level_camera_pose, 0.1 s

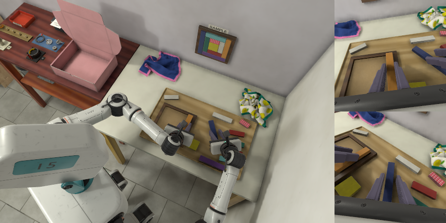R 241 1091 456, -11 69 72, 99 0 15, 36. L 98 1079 495, 31 68 67, 91 0 -41, 24. Base. Camera 1131, 0 89 47, 100 0 0
R560773364489569572599500515036 L524770374531568567591500459024 B500500500

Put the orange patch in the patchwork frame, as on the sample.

R560774364490569572599500515036 L525772374531568567591500459018
